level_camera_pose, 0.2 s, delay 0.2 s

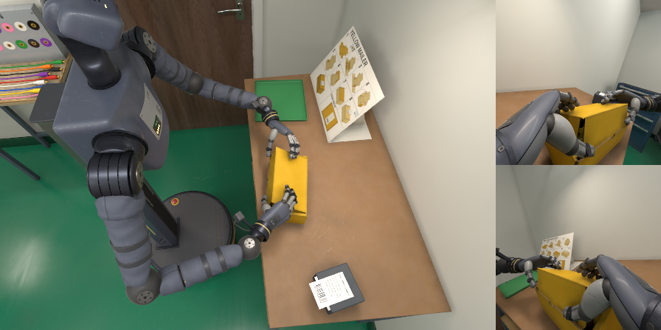R 63 924 431, 4 48 87, 89 -42 19, 72, tips 15 4 125, 21 90 126, 4 90 125, -12 92 121, -27 92 108. L 86 926 595, -13 48 -87, -87 36 33, 81, tips 15 1 125, 21 -94 125, 4 -95 125, -12 -97 121, -27 -96 106. Base. Camera 1901, -3 86 51, 100 4 0
R516731358504548587589458519072t500500500i500500500m500500500r500500500l500500500 L521732399487548413413536533081t500500500i500500500m500500500r500500500l500500500 B500500500

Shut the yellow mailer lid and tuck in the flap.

R515732358504549587587455521071t500501500r500497500l500498501 L520732398486550414415538536081t500501500r500504500l499502501
